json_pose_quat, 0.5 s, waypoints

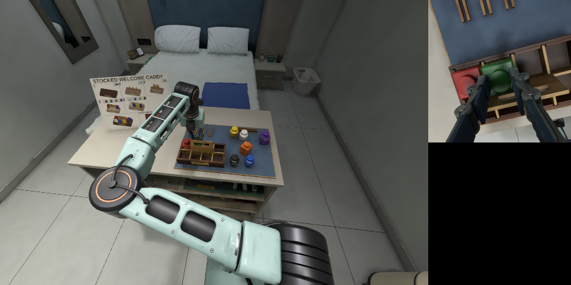R 500 292 904, 17 0 -99, 1 -100 0, 30. Base. Camera -3 144 1479, 64 8 -76, 12 -99 0
{"arm": {"position": [0.500, 0.292, 0.904], "rotation": [0.001, 0.996, 0.004, 0.086], "gripper": 0.030}, "base": [0.000, 0.000, 0.000]}

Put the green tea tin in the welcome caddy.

{"arm": {"position": [0.500, 0.293, 0.892], "gripper": 0.000}}
